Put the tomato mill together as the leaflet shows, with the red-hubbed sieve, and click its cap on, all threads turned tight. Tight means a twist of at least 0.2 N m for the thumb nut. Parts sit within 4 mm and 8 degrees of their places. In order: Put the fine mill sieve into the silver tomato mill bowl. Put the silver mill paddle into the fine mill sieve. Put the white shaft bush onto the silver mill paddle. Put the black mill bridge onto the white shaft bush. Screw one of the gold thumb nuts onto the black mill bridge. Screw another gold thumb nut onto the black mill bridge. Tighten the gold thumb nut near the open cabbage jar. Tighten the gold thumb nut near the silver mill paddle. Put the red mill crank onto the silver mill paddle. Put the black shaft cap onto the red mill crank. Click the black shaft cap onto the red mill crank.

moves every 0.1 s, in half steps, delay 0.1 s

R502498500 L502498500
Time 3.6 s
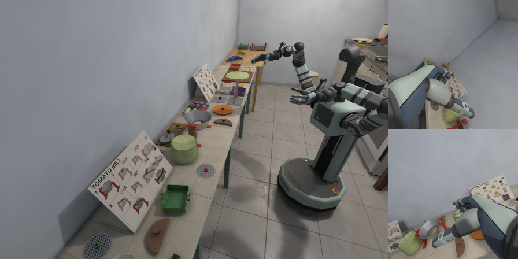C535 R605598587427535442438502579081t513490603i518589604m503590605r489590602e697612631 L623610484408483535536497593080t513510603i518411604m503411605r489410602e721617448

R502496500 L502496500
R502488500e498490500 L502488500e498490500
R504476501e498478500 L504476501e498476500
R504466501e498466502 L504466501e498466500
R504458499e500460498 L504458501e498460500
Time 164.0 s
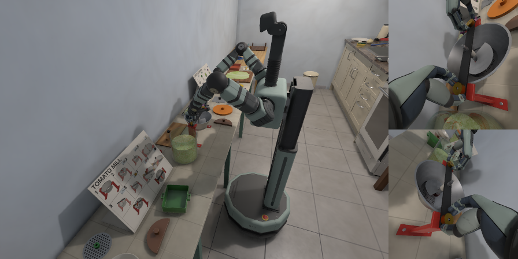C535 R509671573500600500423500436031t513518605i520561606m506561605r491534555e580578605 L488671520501600500559499419030t512482605i520439605m505439605r492466555e524574452

L502500500500422500500
L502502500500436500500
Rt500502499 L502500500500466502500
L502498498
R501498496
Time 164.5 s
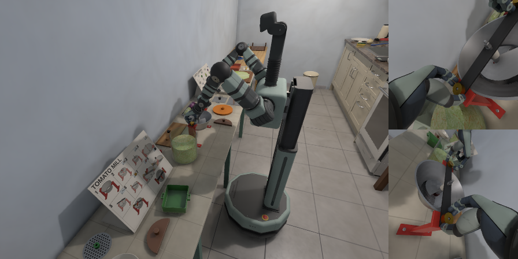C535 R509672574500600500423500436030t513518604i520561606m506561605r491534555e580578605 L488671520500600500588500452030t512482605i520439605m505439605r492466555e528570465

hold
Rt500501500
hold
L502500500
L504500501t500499500m500501500
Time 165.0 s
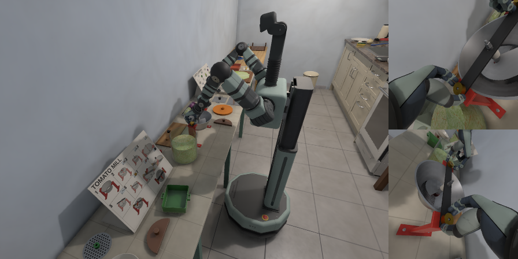C535 R509671573500600500423500436031t513518604i520561606m506561605r491534555e580578605 L488671520500600500588500452030t512482605i520439605m505439605r492466555e528570465

Lt500495500i500504500m500504500
hold
Lt500495500i500504500m500504500
Rt500502500 Lt500499499i500499500m500499500
Lt501487497i499505499m500505499r500500499
Lt503474491i498511497m499511496r500500498
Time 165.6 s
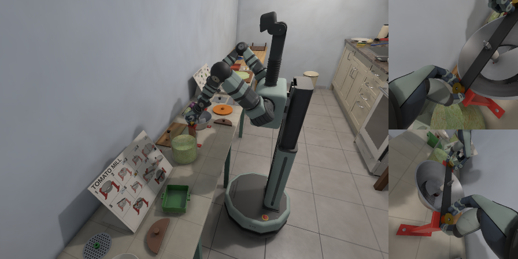C535 R509671573500600500423500436031t513518604i520561606m506561605r491534555e580578605 L488671520500600500588500452023t512479604i520443605m505442605r492466555e528570465

Lt504465484i498517494m499516493
Lr500500497
Lt505466483i498517494m500516493
L498498498502502500500r500500498
L498498498502516500500r500500498
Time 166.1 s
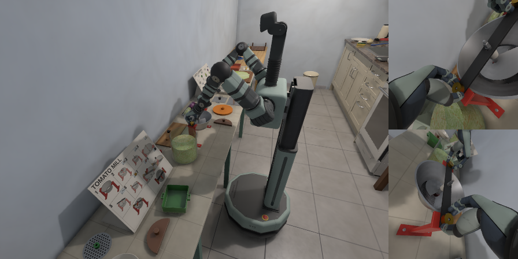C535 R509671573500600500423500436030t512518604i520561606m506561605r491534555e580578605 L489672520500600500587500450019t513476604i520445605m505444605r492466551e528570465

L500498500500534500500r500500498
L500498500500546500500
L500498502500546500500t501466484r500499498
L503498504500532502500
Rt501502500
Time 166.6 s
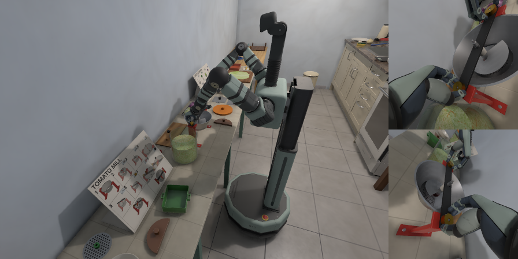C535 R508671573500600500423500436031t512517605i520561606m506561605r491534555e580578605 L488672520500600500567500426018t519476604i520444605m505446604r492466549e525573455

L505498503502504500500t495466484m500513494r500499499
Rt501503500
hold
L503498504500504500500t494466484r499499499
L503498504500520500500
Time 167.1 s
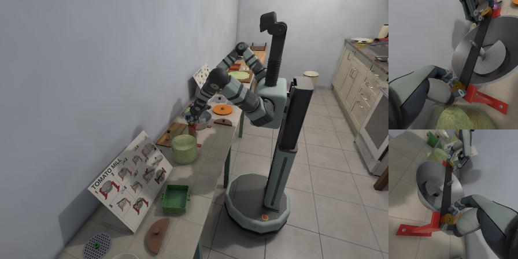C535 R509671573500600500423500436031t513518605i520561606m506561605r491534555e580578605 L488672520500600500565500424018t519476604i520444605m504446604r491464547e525573455

L503498504500536500500t492466484
L505498503502530500500
hold
Rt501503499 L505498505t488467483i498519493
hold
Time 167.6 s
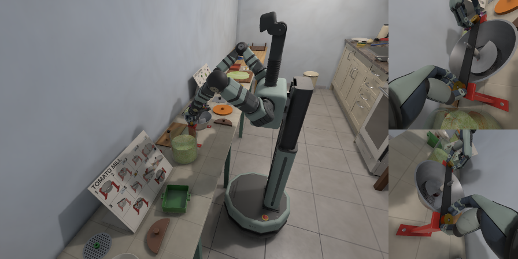C535 R509671573500600500423500436031t513518605i520561606m506561605r491534555e580578605 L488672520500600500553500415017t521475604i519443605m504447604r491464547e524575451

Lt492471487i499515495m501510495
Lt495489497i500506499m501504499
Lt500501500i500499500m500499500
Rt501503500
Lt499500500i500499500m500499500
Lt499500500i500498500m500499500
Lt500501500i500497500m500497500
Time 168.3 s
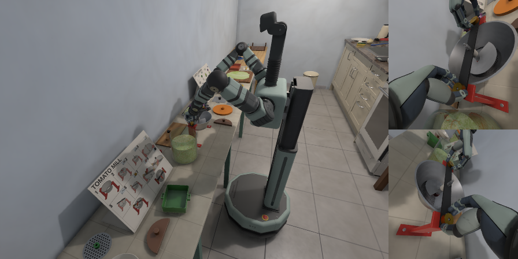C535 R509671573500600500423500436030t513518605i520561606m506561605r491534555e580578605 L488672520500600500552500415022t521479605i520442605m504445605r491464547e523575452

Lt498505500i500495500m500494500r500501502
Rt500503499 Lt494505500i500497500m501494500r501502505
Lt493503500i500499500m501497500r501502506
Lt494500500i500501500r501501505
Lm501500500r500500504
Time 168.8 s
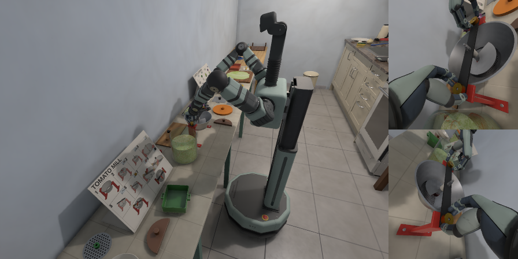C535 R509671574500600500423500436030t513518604i520561606m506561605r491534555e580578605 L488672520500600500552500415031t514483605i520439605m504440605r492466553e523575452

Rt500502500 Lt498499500
hold
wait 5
R502482498 L504484497
R502468500 L501468494
R506466501497492505500 L494458481505496503500
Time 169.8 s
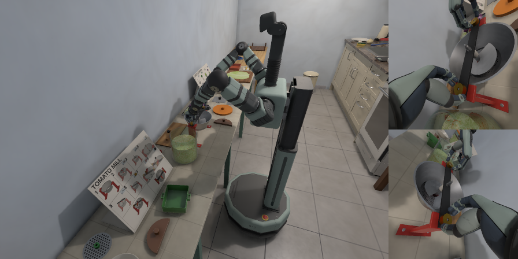C535 R508667573499600500424499436029t513520604i520561606m506561605r491534555e582576604 L488667520500600501552501415030t513482605i520439605m505439605r492466555e525573450

R511476504493482507500t500499500 L487454464509492506500
R512484510490474510500 L475448446515486511500e525498422
R513488512488472513500 L466444431519482513500
R513490512486470511500t500499500 L464442423519482515500
R512488510486468511500 L464442422520480516500
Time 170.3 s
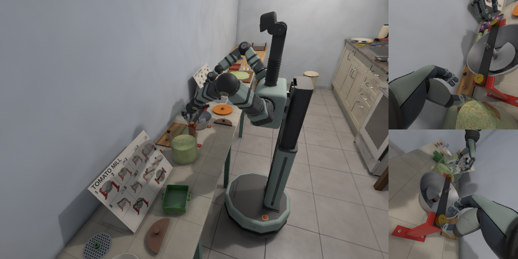C535 R511663576491599487442485420030t513519604i520561606m506561605r491534555e587580611 L479653504487598515563520425030t513482605i520439605m505439605r492466555e534573429

R513488512484470509500 L467444425518480517500
R513490512484470509500 L467446429518480517500
R510492510487474507500 L472452440513484516500
R508494509489480504500 L478462451511488514500e523544440
R507494507491482504500 L479466455511488512500e506590425
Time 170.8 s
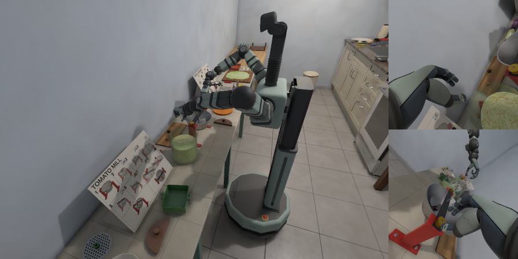C535 R513661578489596474463471412030t513518604i520561606m506561605r491534555e587587616 L471642489472593525569537438030t513482605i520439605m505439605r492466555e544581410

R507492507489480504500 L478464453511488512500e499618425
R510490508485474505500 L477462447509486513500e500614441
R511490512483470505500 L483466456508488511500e501584465
R511490514482470504500 L488476470506492509500e504550481
R511492514484472501500 L495486485e501524494
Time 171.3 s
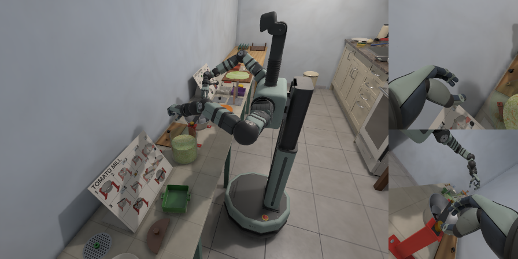C535 R515659580493591458486458410030t513518604i520561606m506561605r491534555e585597620 L465633478461587529570549448030t513482605i520439605m505439605r492466555e545606396

R510492510486476501500 L501494496500498502500
R507494507490484502500
R507496505492490502500
R504496501496494501500 L504498499
hold
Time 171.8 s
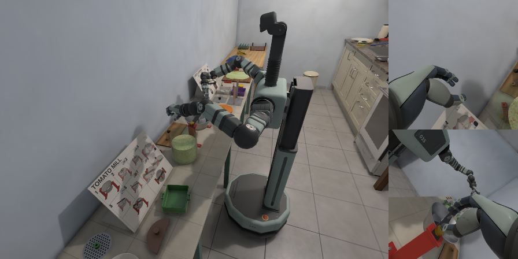C535 R517657582499587450499450413030t513518604i520561606m506561605r491534555e582606622 L465633477460587529570550449030t513482605i520439605m505439605r492466555e545608395

hold
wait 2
R504500501
R505500503
R503500504
hold
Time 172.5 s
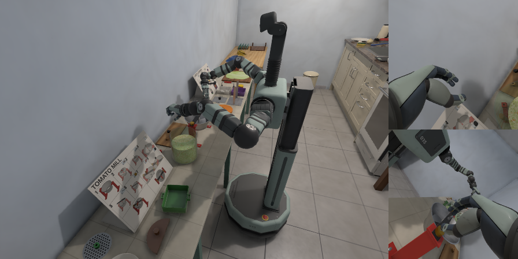C535 R517657582499587450499450413030t513518604i520561606m506561605r491534555e582606622 L465633477460587529570550449030t513482605i520439605m505439605r492466555e545608395

hold
hold
B501503501
B504511505
B508522510
L496502493 B512532515
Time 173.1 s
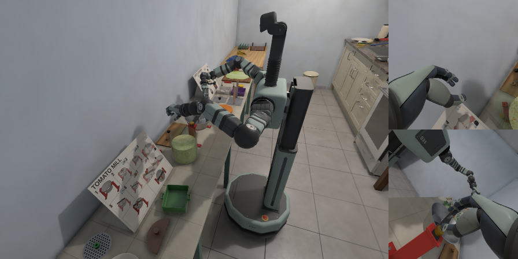C535 R513658578499586450500450414030t513518604i520561606m506561605r491534555e578606618 L463632473459587528571550450030t513482605i520439605m505439605r492466555e543607391

R496498491 B515541519
B517548523
B518554525
B520559527
B521562529
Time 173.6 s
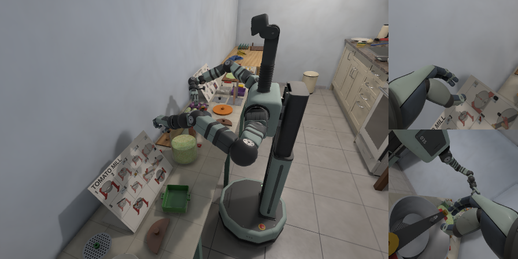C535 R489658547504587450508450414030t513518604i520561606m506561605r491534555e550606593 L448632437457587525575550456030t513482605i520439605m505439605r492466555e536607363

B522564531
B522564530
B521562529
B520558527
B518552525
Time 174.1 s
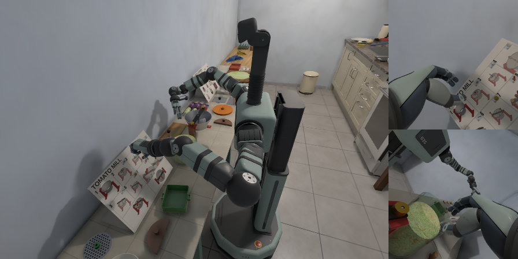C535 R464658507509587451516450415030t513518604i520561606m506561605r491534555e519606557 L435633395455587520579550464030t513482605i520439605m505439605r492466555e530607327

B516545521
B513537518
B510529513
B507519509
B503508504
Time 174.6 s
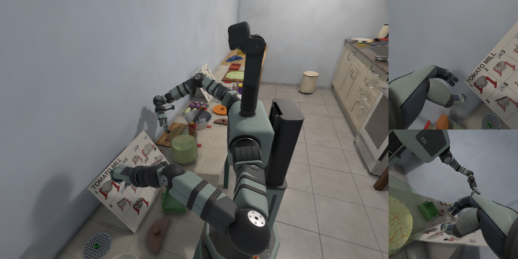C535 R451657480513587452522450416030t513518604i520561606m506561605r491534555e503606536 L429633365453587517581550470030t513482605i520439605m505439605r492466555e528607307

hold
hold
hold
hold
hold
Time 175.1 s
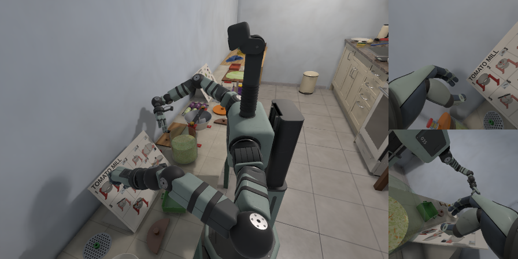C535 R451657480513587452522450416030t513518604i520561606m506561605r491534555e503606536 L429632365453587517581550470030t513482605i520439605m505439605r492466555e528607307

hold
hold
hold
hold
R496498503506504501500t500498500i500501500m500501500
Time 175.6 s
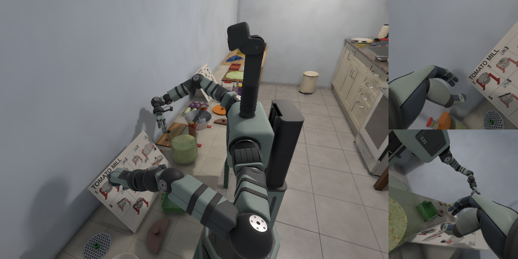C535 R450657479513587452522450416030t513518604i520561606m506561605r491534555e503606535 L429632365453587517581550470030t513482605i520439605m505439605r492466555e528607307

R489498504513506504500t500495500i500504500m500505500
R480498504520510506500t500495500
R473498507525514505500
R469496510530516506500i500502500
R468498513532516506500i500501500
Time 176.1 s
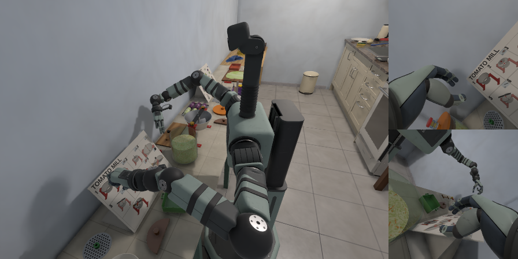C535 R444658482505595469515468406039t513514604i520565606m506566605r491534555e502596530 L429633365453587517581550470030t513482605i520439605m505439605r492466555e528607307

R465498511533516504500
R465498511533516504500
R467498511529516504500
R473500509525514503500
R485510507516508501500
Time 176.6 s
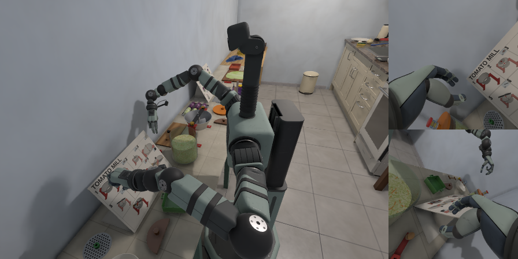C535 R435658485500600494503494400040t513513604i520566606m506566605r491534555e499586518 L429633364453587517581550470030t513482605i520439605m505439605r492466555e528607307

R495518503508504500500
R500516502
hold
R502500502500500500500
hold
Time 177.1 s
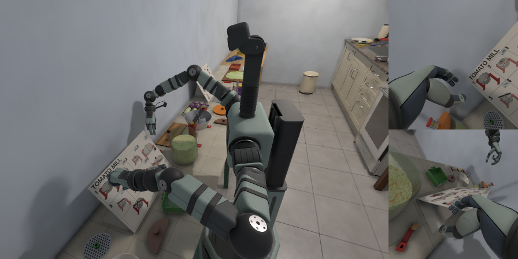C535 R433661486500600500500500400040t513513604i520566606m506566605r491534555e498586517 L429633365453587517581550470030t513482605i520439605m505439605r492466555e528607307

R504502501
R509520502500496500500
R511542502500494500500
R509566502500494500500
R504582501
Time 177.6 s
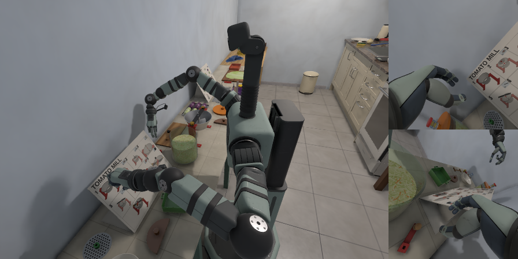C535 R435669486500600500503500400040t513513604i520566606m506566605r491534555e496590516 L429632364453587517581550470030t513482605i520439605m505439605r492466555e528607307

R502588502
R502588502
R502584502
R502578502
R502558502
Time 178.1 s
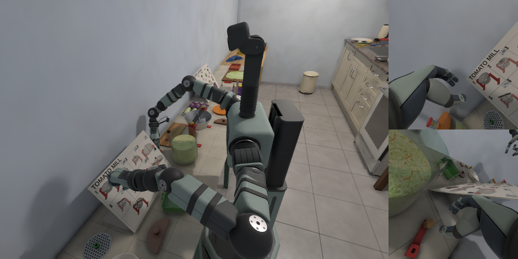C535 R435695486501600500503500400040t513513604i520566606m506566605r491534555e489603515 L429633364453587517581550470030t513482605i520439605m505439605r492466555e528607307

R502538500
R502518500
hold
hold
hold
hold
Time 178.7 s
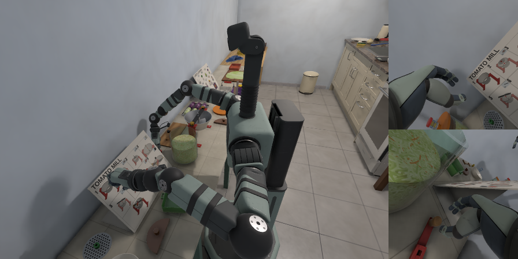C535 R435698486500600500504500400040t513513604i520566606m506566605r491534555e488607515 L429633364453587517581550470030t513482605i520439605m505439605r492466555e528607307

R503498504
hold
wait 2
R502514502
R504532501
R504542499
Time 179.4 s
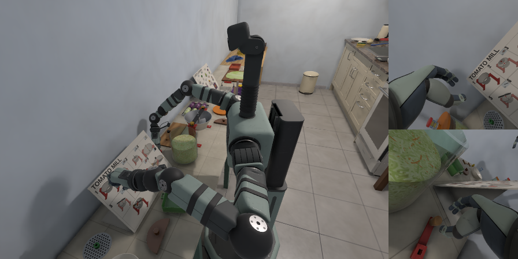C535 R435700486500600500503500400040t513513604i520566606m506566605r491534555e487610515 L429633364453587517581550470030t513482605i520439605m505439605r492466555e528607307

R504542499
R502534502
R502526502
R502518502
R504512501
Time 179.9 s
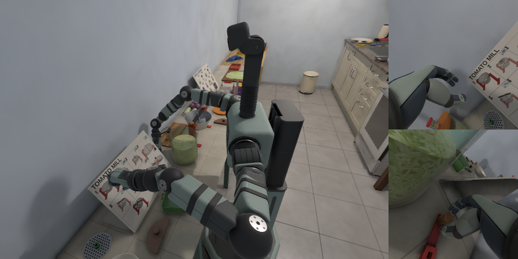C535 R435710486500600500504500400040t513513604i520566606m506566605r491534555e486617514 L429633364453587517581550470030t513482605i520439605m505439605r492466555e528607307

R502504500
hold
hold
Rt500502500i500498500m500498500
Rt500505500i500494500m500495500
Rt500508500i500491500m500492500
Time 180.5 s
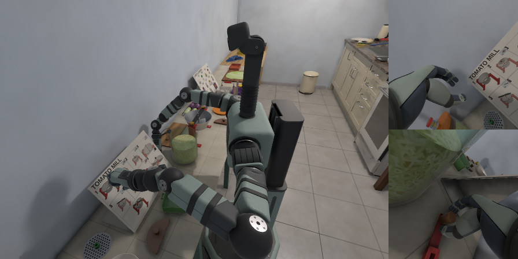C535 R435711486500600500503500400037t513515604i520564606m506564605r491534555e485617514 L429633364453587517581550470030t513482605i520439605m505439605r492466555e528607307

Rt500511500i500489500m500490500
Ri500494500m500495500
Rt500503500i500495500m500495500
Rm500499500
Rt501504498i499495498m500497499r500500499
